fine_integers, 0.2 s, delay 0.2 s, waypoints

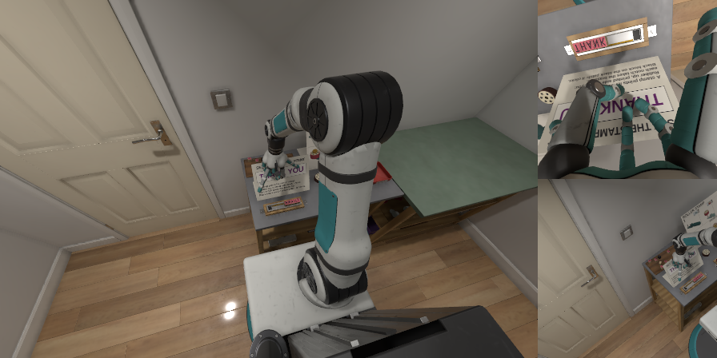R 513 26 163, -4 2 -100, 90 43 -3, 25, tips 0 -21 147, 113 -36 129, 12 16 146, -12 17 146, -112 -36 130. Base. Camera 14 170 818, 59 -14 -80, -23 -97 0
51331,2580,16324,-16526,-26240,116,2543,0,-2075,14674,11270,-3649,12916,1182,1645,14632,-1239,1713,14632,-11204,-3639,12994,0,0,0

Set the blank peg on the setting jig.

58831,3904,21324,-17540,-25566,112,2443,0,-2027,14674,11161,-3603,13049,1165,1635,14633,-1253,1719,14630,-11304,-3713,12884,14,0,0
